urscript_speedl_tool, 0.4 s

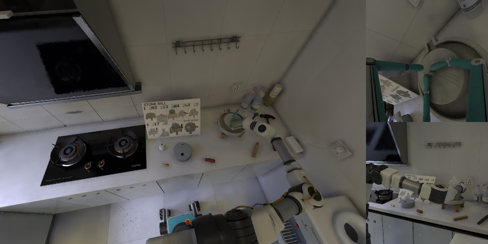R 362 887 655, -41 54 73, 28 84 -47, 21, tips 0 -16 167, 15 8 167, -15 7 167. Base. Camera 1026, 0 82 57, 100 1 0

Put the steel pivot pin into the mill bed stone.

speedl(in_tool([0.000, 0.001, -0.001, 0.00, 0.00, 0.00]), a=5)
rq_move(225)
set_thumb([0.000, 0.000, 0.000])
set_index([0.000, 0.000, 0.000])
set_middle([0.000, 0.000, 0.000])
set_base([0.000, 0.000, 0.000])
